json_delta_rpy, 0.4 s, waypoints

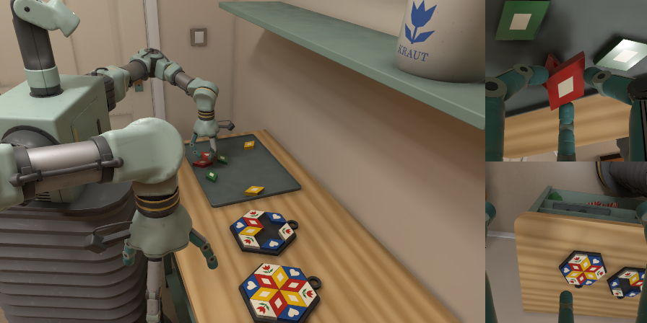R 355 -372 285, 0 0 -100, 0 100 0, 142, tips 0 -82 147, 71 41 147, -71 41 147. L 337 424 66, 0 0 -100, 55 -83 0, 41, tips 0 28 146, 26 -14 146, -25 -14 146. Base. Camera 468 -773 749, 0 86 -51, 100 2 4

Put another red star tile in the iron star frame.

{"right": {"position": {"x": -0.2, "y": -0.1, "z": -0.1}, "rotation": {"roll": 0.1, "pitch": 0.0, "yaw": 0.0}}, "left": {"position": {"x": 53.4, "y": -106.4, "z": 0.8}, "rotation": {"roll": -0.1, "pitch": 0.1, "yaw": 27.6}, "grip": 0.19, "thumb": {"thumb_x": 0.0, "thumb_y": -4.2, "thumb_z": -1.2}, "index": {"index_x": -7.4, "index_y": 3.9, "index_z": -2.2}, "middle": {"middle_x": 6.0, "middle_y": 1.0, "middle_z": -2.0}}, "base": {"forward": -0.1, "left": 0.1, "turn_left": 0.0}}
